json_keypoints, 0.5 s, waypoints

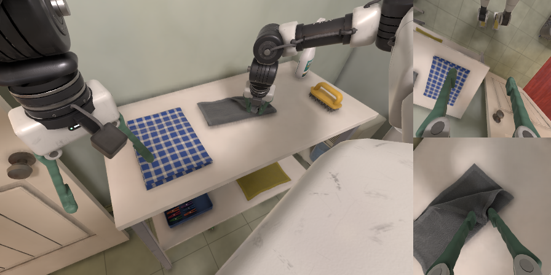R 523 -641 881, 20 -36 -91, -87 -49 0, 31. L 430 -56 1118, 0 0 -100, 0 100 0, 124. Camera 185 -54 1417, 49 -46 -74, -68 -73 0
{"right": {"points": [499.1, -598.5, 990.8, 545.4, -628.9, 881.3, 500.5, -654.1, 881.4]}, "left": {"points": [429.8, -56.3, 1237.8, 429.8, 15.6, 1117.7, 429.7, -128.4, 1117.8]}}

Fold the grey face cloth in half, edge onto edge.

{"right": {"points": [500.2, -601.3, 989.3, 539.6, -635.6, 879.8, 508.5, -653.0, 879.9]}, "left": {"points": [429.9, -56.0, 1237.7, 429.8, 16.0, 1117.7, 429.8, -128.0, 1117.7]}}
